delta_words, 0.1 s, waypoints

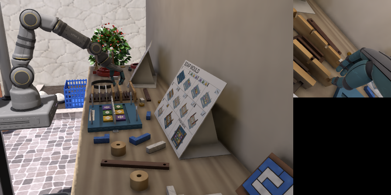R -159 375 1370, 0 100 2, 98 -1 19, 13, tips 13 26 105, 18 52 106, 4 52 105. Base. Camera 490, 0 32 95, 100 0 0

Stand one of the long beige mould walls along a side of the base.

R right 1 up 1 away 61 tipaway 2 ccw 1 tipright 1t500500500i500500500m500500500
